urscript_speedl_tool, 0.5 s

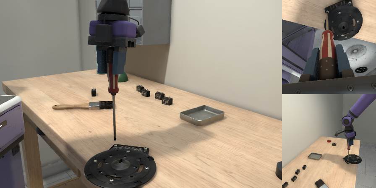R -68 122 599, -6 99 -14, 91 -1 -41, 27. Camera 331, 0 29 96, 100 -1 0

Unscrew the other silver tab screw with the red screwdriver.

speedl(in_tool([0.007, -0.013, -0.001, 0.32, 0.00, 1.93]), a=5)
rq_move(207)
